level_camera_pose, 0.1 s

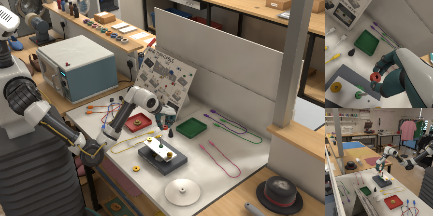R -30 929 1263, 1 100 0, 73 -1 68, 18, tips 16 29 124, 24 62 125, 6 62 126, -10 42 56, -22 41 51. Camera 1955, -2 55 83, 100 5 0
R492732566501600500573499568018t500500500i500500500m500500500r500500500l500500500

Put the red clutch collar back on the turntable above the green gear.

R488735559500600499575501566003t501512497i499496499m500492497r500500499
